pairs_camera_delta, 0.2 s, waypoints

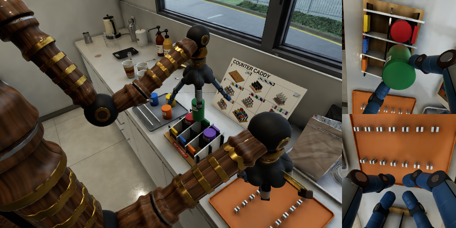R 285 209 619, 29 61 73, -94 4 34, 25, tips 0 -23 179, 22 0 178, 0 22 178, -23 0 178. L 120 -58 879, 9 75 66, 3 -66 75, 53, tips 0 36 179, 124 0 173, 0 -37 179, -133 0 168. Base. Camera 1641, -9 -75 -65

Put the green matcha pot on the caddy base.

R: position x=+0 y=+0 z=+0 grip=-1 thumb thumb_x=+0 thumb_y=+0 thumb_z=+0 index index_x=+0 index_y=+0 index_z=+0 middle middle_x=+0 middle_y=+1 middle_z=+0 ring ring_x=+0 ring_y=+0 ring_z=+0 | L: position x=+8 y=+15 z=-9 rotation rx=-0.6 ry=+0.4 rz=+0.4 grip=-15 thumb thumb_x=+0 thumb_y=-6 thumb_z=-2 index index_x=+0 index_y=+0 index_z=+0 middle middle_x=+1 middle_y=+8 middle_z=-3 ring ring_x=-1 ring_y=+0 ring_z=+0 | base forward=+0 left=+0 turn_left=+0.0
